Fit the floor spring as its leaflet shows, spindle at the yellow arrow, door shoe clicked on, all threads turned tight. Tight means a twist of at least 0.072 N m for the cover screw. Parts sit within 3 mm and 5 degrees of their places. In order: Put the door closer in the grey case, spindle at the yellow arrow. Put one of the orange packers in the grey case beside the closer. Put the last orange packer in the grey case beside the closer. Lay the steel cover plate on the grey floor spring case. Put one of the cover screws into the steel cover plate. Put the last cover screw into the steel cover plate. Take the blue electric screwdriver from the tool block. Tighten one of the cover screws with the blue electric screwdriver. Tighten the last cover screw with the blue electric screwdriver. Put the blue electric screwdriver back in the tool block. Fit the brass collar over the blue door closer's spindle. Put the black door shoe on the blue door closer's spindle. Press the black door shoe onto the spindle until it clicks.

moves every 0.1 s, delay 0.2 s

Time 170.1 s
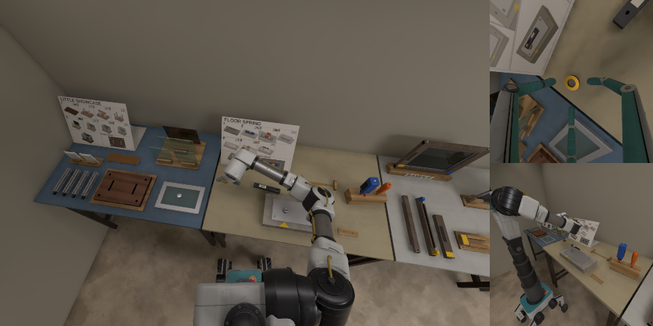C560 R474770385482592534484532406074t500457700i538522700m462522699e570705324

hold
hold
hold
R500500499
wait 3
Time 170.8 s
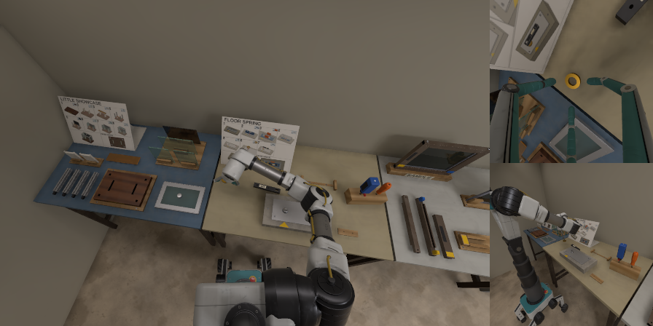C560 R473771385481592535484532407074t500457700i538522700m462522699e568705325

R497505505495499497500t500503500i497499500m502498500
R494511510491499494500t500505500i496498500m504497500
R492516515486498491500i496498500
R491519516483498490500t500505499i494496499m506497499
R491520515481498489500t500501500i499499500m501500500
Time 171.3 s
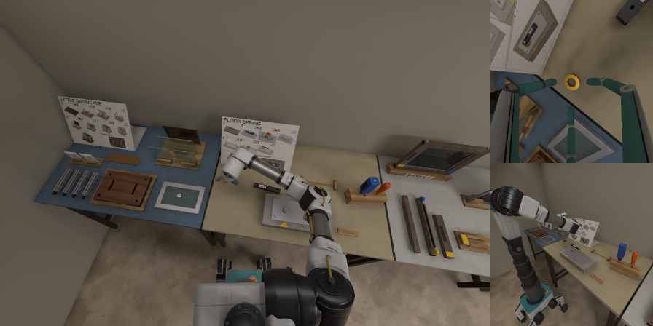C560 R472773386484594530486528405069t500459700i536521700m464521699e565705326

R492521513481498489500
R494522508485499491500
R496521504490499494500
R499517501495500497500
